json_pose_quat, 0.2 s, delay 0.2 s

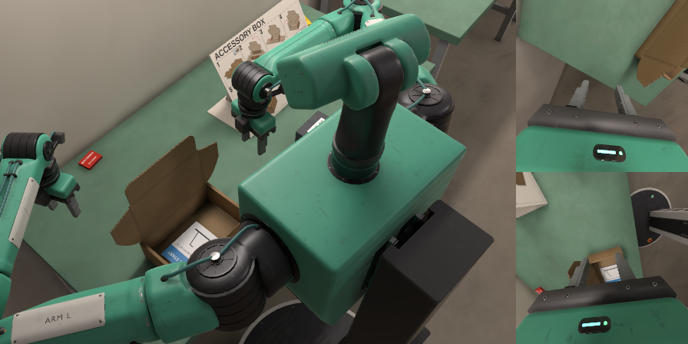R 403 -101 1102, 0 0 -100, -100 2 0, 50. L 555 348 1102, 0 -1 -100, -88 -48 0, 51. Base. Camera -176 415 2017, 44 -40 -80, -68 -73 0
{"right": {"position": [0.403, -0.101, 1.102], "rotation": [0.000, -0.700, 0.714, -0.003], "gripper": 0.050}, "left": {"position": [0.555, 0.348, 1.102], "rotation": [0.002, 0.860, -0.510, 0.003], "gripper": 0.051}, "base": [0.000, 0.000, 0.000]}

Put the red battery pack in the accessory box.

{"right": {"position": [0.401, -0.102, 1.102], "rotation": [0.001, -0.700, 0.714, -0.003]}, "left": {"position": [0.554, 0.347, 1.103], "rotation": [0.001, 0.860, -0.510, 0.003]}, "base": [0.079, -0.012, -0.163]}
